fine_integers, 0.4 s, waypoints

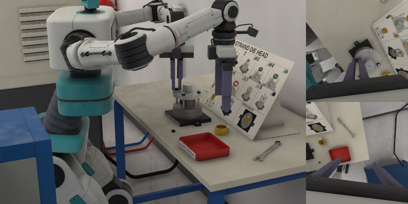R 479 -345 225, 0 0 -100, 0 -100 0, 128. L 373 109 124, 0 0 -100, 100 -8 0, 12. Base. Camera 255 -1767 706, 1 95 -32, 100 -2 -2
47926,-34511,22483,-31411,7,-10,12800,37273,10887,12433,-23051,-21318,36,1226,0,0,0

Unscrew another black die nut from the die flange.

47921,-34516,22473,-31411,9,-7,12800,37269,10888,12423,-23275,-21073,36,2726,-26,-1,0
